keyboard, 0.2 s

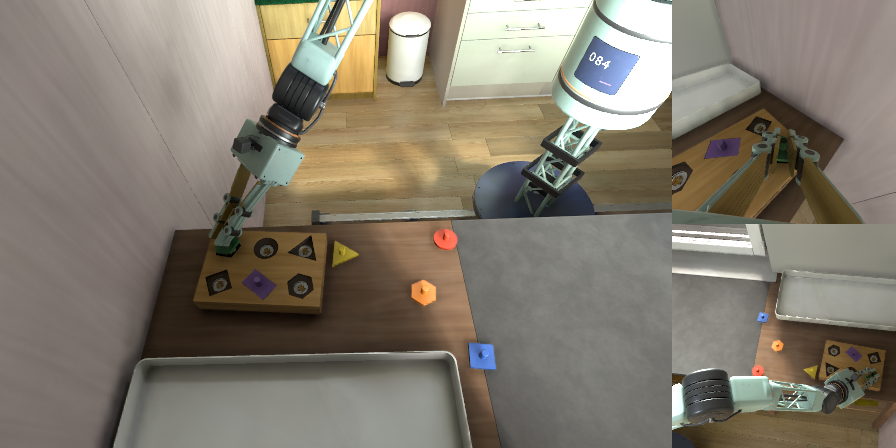R -275 680 442, -55 64 -53, -63 10 77, 12. Base. Camera 775, -4 83 56, 100 4 0

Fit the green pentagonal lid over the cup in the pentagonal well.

> x5
